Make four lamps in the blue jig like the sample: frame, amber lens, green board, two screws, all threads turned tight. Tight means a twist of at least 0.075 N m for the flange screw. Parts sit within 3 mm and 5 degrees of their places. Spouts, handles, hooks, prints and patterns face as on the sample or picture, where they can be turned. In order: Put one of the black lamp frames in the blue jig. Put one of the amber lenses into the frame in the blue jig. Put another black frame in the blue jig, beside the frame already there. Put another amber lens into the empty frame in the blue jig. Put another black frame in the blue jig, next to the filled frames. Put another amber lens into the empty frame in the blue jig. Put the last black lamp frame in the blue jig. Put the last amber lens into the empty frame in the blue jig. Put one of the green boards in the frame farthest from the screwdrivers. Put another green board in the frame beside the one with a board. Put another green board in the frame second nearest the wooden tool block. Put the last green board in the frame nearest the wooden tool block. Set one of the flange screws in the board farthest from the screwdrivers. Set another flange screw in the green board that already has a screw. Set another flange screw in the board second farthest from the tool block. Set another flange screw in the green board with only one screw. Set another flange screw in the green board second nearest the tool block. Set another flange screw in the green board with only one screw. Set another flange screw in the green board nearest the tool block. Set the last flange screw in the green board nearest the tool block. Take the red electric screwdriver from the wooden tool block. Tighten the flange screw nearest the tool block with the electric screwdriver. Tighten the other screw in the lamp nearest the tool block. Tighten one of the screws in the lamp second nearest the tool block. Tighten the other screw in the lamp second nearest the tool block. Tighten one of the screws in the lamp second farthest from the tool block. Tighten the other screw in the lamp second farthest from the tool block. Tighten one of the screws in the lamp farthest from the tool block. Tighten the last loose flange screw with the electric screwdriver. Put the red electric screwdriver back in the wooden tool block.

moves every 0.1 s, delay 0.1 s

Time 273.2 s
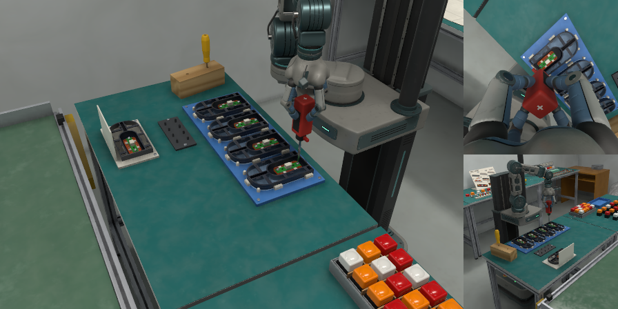C538 R549666506500600500450500587035t500473656i526500657m500527656r472500656e547579575

R499503500500501500500i466491480m501474486r533491481
Ri466491480m501474486r533491481
R500503501i466491480m501474486r533491481
R500503501501501500500i466491480m501474486r533491481
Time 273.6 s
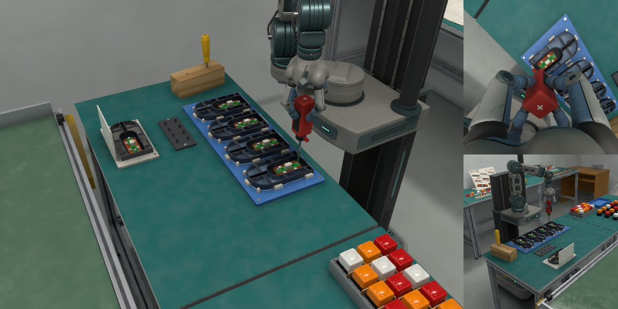C538 R549666506500600499450500587035t500473656i526500657m500527656r472500656e547579575

Ri466491480m501474486r533491481
Ri466491480m501474486r533491481
R500504501500502500500i466491480m501474486r533491481
Ri466491480m501474486r533491481
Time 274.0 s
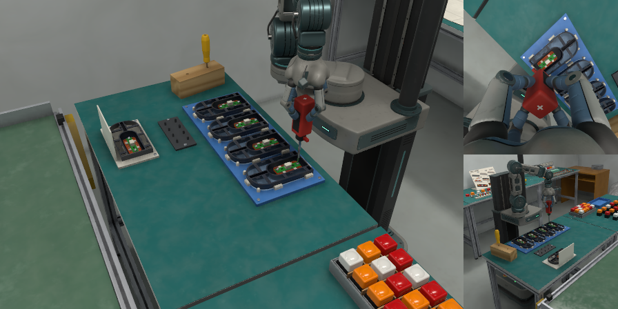C538 R549666506500600500450500587035t500473656i526500657m500527656r472500656e547579575

R500499500500500500500i466491480m501474486r533491481
Ri466491480m501474486r533491481
Ri466491480m501474486r533491481
Ri466491480m501474486r533491481
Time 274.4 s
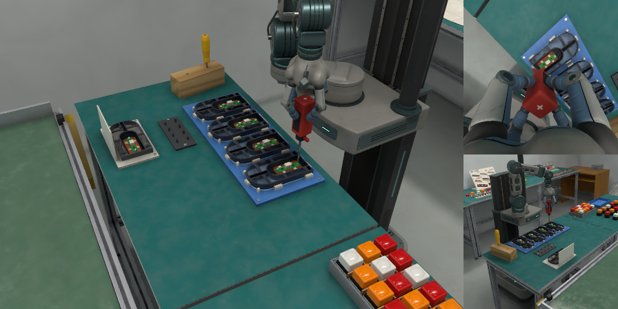C538 R549666506500600500449500586035t500473656i526500657m500527656r472500656e547579575

Ri466491480m501474486r533491481
Ri466491480m501474486r533491481
R500499500500496500500i466491480m501474486r533491481
R500500500500488500500i466491480m501474486r533491481
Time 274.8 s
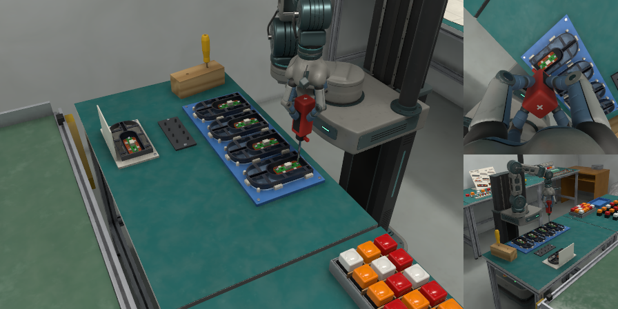C538 R549666506500600500448500586035t500473656i526500657m500527656r472500656e547579575

R500500500500483500500i466491480m501474486r533491481
R500500500500483500500i466491479m501474486r533491481
R500496500500488500500i466491479m501474486r533491481
R500492500i466491479m501474486r533491481
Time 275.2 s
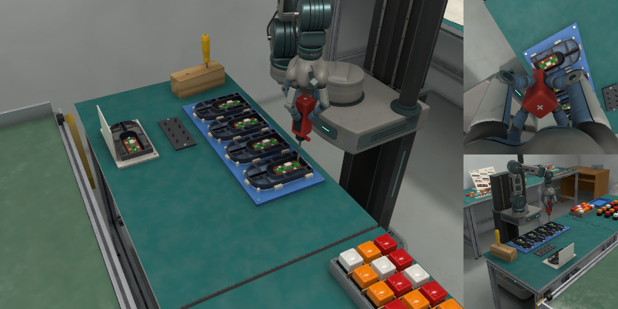C538 R549666506500600500430500571035t500473656i526500657m500527656r472500656e546579575

R497488499500500500500i466491479m501474486r533491481
R494485497500502500500i466491479m501474486r533491481
R486489493500504500500i466491479m501474486r533491481
R477494489500507500500i466491479m501474486r533491481
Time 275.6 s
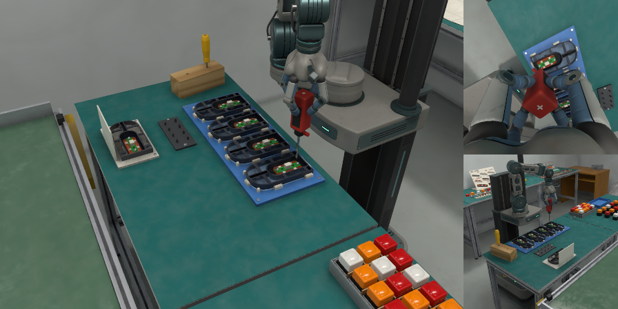C538 R547661505500600499430500571035t500473656i526500657m500527656r472500656e546579576

R472499487500508500500i466491479m501474486r533491481
R472500487500507500500i466491479m501474486r533491481
R479501490500506500500i466491479m501474486r533491481
R488503494i466491479m501474486r533491481
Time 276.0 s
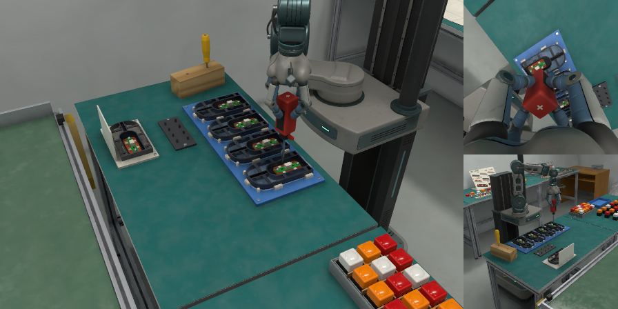C538 R536661500500600500438500578035t500473656i526500657m500527656r472500656e546579570

Ri466491479m501474486r533491481
R499500499i466491479m501474486r533491481
Ri466491479m501474486r533491481
Ri466491479m501474486r533491481
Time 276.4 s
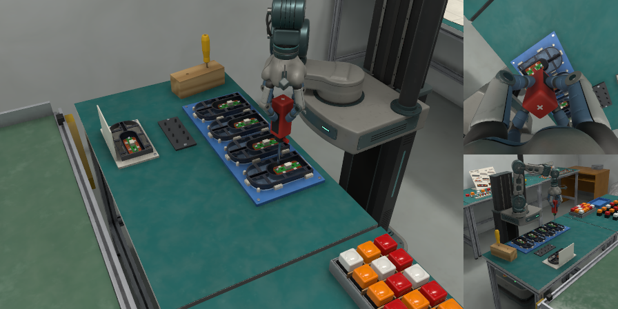C538 R534662499500600500439500579035t500473656i526500657m500527656r472500656e545579568

Ri466491479m501474486r533491481
Ri466491479m501474486r533491481
Ri466491479m501474486r533491481
Ri466491479m501474486r533491481
Ri466491479m501474486r533491481
Ri466491479m501474486r533491481
Ri466491479m501474486r533491481
R500501501500502500500i466491479m501474486r533491481
R500503502500504500500i466491479m501474486r533491481
R500505502500504500500i466491479m501474486r533491481
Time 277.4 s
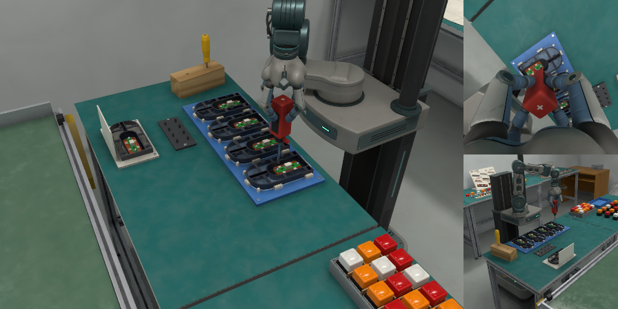C538 R534662499500600500440500580035t500473656i526500657m500527656r472500656e545579568

R500505501500503500500i466491479m501474486r533491481
R500505500500503500500i466491479m501474486r533491481
R500505500i466491479m501474486r533491481
R500504501500501500500i466491479m501474486r533491481
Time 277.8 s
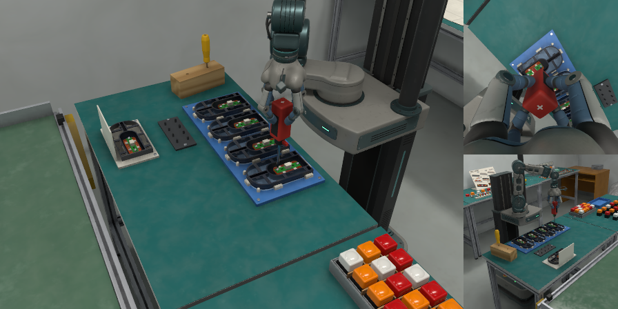C538 R534665499500600500444500583035t500473656i526500657m500527656r472500656e545579568

R500503501500501500500i466491480m501474486r533491481
Ri466491480m501474486r533491481
R500504500i466491480m501474486r533491481
Ri466491480m501474486r533491481
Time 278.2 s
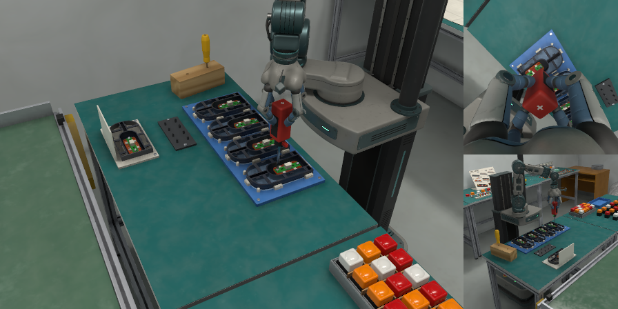C538 R534665499500600499445501584035t500473656i526500657m500527656r472500656e545579568

R500504501501501500500i466491480m501474486r533491481
Ri466491480m501474486r533491481
Ri466491480m501474486r533491481
Ri466491480m501474486r533491481
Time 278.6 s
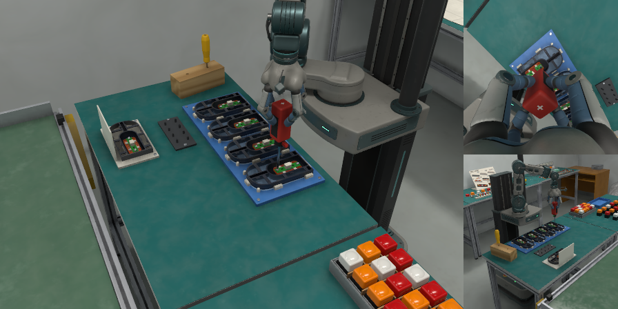C538 R534666499500600499446500584035t500473656i526500657m500527656r472500656e545579568

Ri466491480m501474486r533491481
R500504501501501500500i466491480m501474486r533491481
Ri466491480m501474486r533491481
Ri466491480m501474486r533491481
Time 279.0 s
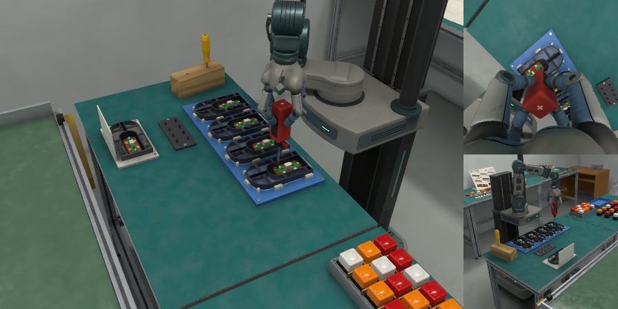C538 R534666499500600500446500584035t500473656i526500657m500527656r472500656e545579568

R500504500500501500500i466491480m501474486r533491481
Ri466491480m501474486r533491481
Ri466491480m501474486r533491481
Ri466491480m501474486r533491481
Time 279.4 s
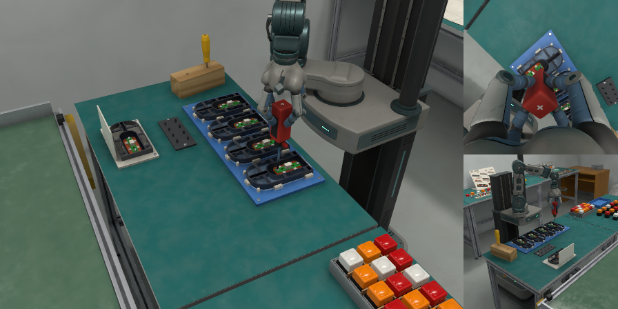C538 R534666499500600499447501585035t500473656i526500657m500527656r472500656e545579568

R500503501501501500500i466491480m501474486r533491481
Ri466491480m501474486r533491481
R500503501i466491480m501474486r533491481
Ri466491480m501474486r533491481
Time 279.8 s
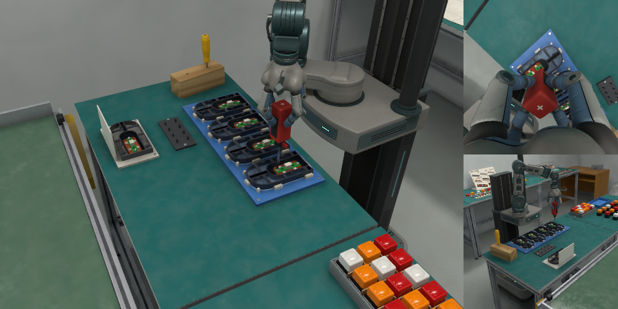C538 R534666499500600500448500586035t500473656i526500657m500527656r472500656e545579567

Ri466491480m501474486r533491481
R500503501500501500500i466491480m501474486r533491481
Ri466491480m501474486r533491481
R500503501i466491480m501474486r533491481
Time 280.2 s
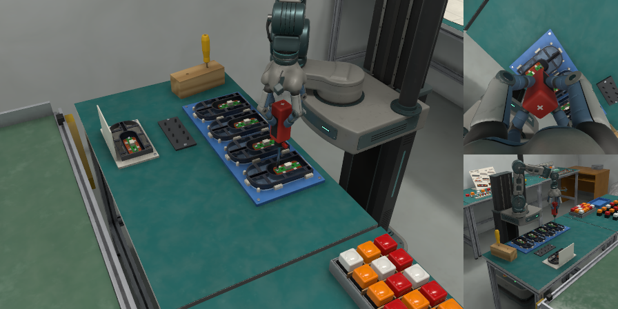C538 R534666499500600499449500586035t500473656i526500657m500527656r472500656e545579568

Ri466491480m501474486r533491481
R500503500501501499500i466491480m501474486r533491481
Ri466491480m501474486r533491481
R500503501i466491480m501474486r533490481
